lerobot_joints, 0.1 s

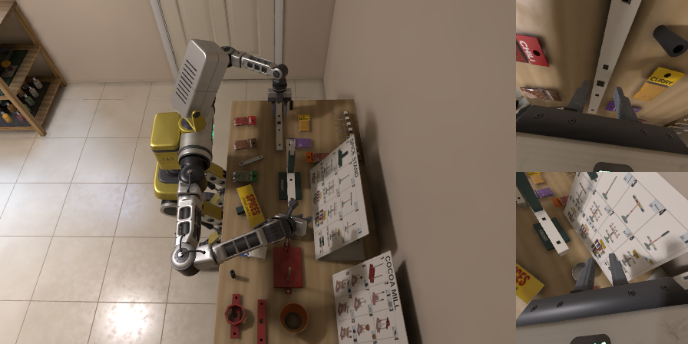R joints 91 93 -79 109 -62 58 -59, 445 -353 217, 55 52 -66, 83 -44 34, 26. L joints 54 72 -55 109 99 -83 -60, 391 286 62, -2 -36 -93, 100 -4 -1, 44. Torso joints 280. Base. Camera 310 -916 1402, -2 54 -84, 100 -2 -4
{"right_j1.pos": 90.9, "right_j2.pos": 93.0, "right_j3.pos": -79.1, "right_j4.pos": 108.9, "right_j5.pos": -62.4, "right_j6.pos": 57.8, "right_j7.pos": -58.7, "right_grip.pos": 24, "left_j1.pos": 54.3, "left_j2.pos": 72.4, "left_j3.pos": -55.0, "left_j4.pos": 108.6, "left_j5.pos": 99.1, "left_j6.pos": -83.1, "left_j7.pos": -59.8, "left_grip.pos": 40, "t1.pos": 279.8, "forward.pos": 0.0, "left.pos": 0.0, "turn_left.pos": 0.0}

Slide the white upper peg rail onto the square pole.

{"right_j1.pos": 90.9, "right_j2.pos": 93.0, "right_j3.pos": -79.1, "right_j4.pos": 108.9, "right_j5.pos": -62.5, "right_j6.pos": 57.8, "right_j7.pos": -58.7, "right_grip.pos": 24, "left_j1.pos": 53.7, "left_j2.pos": 73.2, "left_j3.pos": -55.3, "left_j4.pos": 108.1, "left_j5.pos": 98.2, "left_j6.pos": -83.2, "left_j7.pos": -61.1, "left_grip.pos": 40, "t1.pos": 279.8, "forward.pos": 0.0, "left.pos": 0.0, "turn_left.pos": 0.0}
